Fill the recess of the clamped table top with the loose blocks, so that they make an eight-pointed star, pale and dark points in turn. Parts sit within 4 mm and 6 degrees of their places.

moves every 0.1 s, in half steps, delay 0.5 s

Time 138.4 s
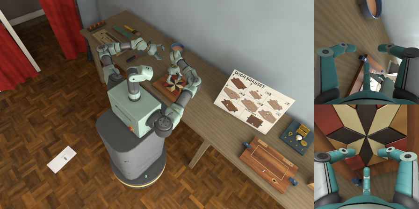C556 R540784505502600500401502512057t500463638i531518638m468519638e567724439 L514762556572562530550423539057t500537638i531482638m469482638e404737525

R579428414534490496500e586496372
R580444412533490494500
R580460412534490493500
R579478411534490493500
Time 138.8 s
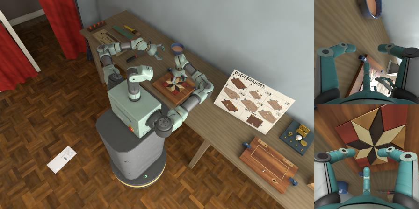C556 R551773495504598520400502507057t500463638i531518638m468519638e584721423 L515762556572562530550423539057t500537638i531482638m469482638e404737525

R578488412534490493500
R579494414533490492500
R579498414533490492500
R577500417535492490500
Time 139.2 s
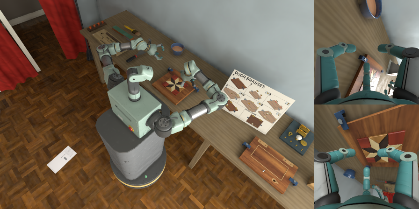C556 R564763481505592539400505502057t500463638i531518638m468519638e599721399 L514762556572562530550423539057t500537638i531482638m469482638e404737525

R568500423535492490500
R554500441530492491500
R535500459526494492500
R517500479518496495500 L499498498
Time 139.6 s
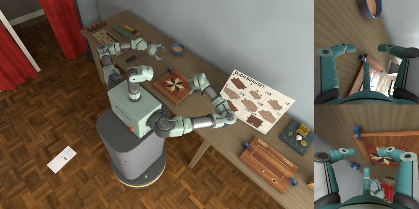C556 R576762469506583555400509497057t500463638i531518638m468519638e605726379 L515762556572562530550423539057t500537638i531482638m469482638e404737525

R506498491
hold
R499498498
hold
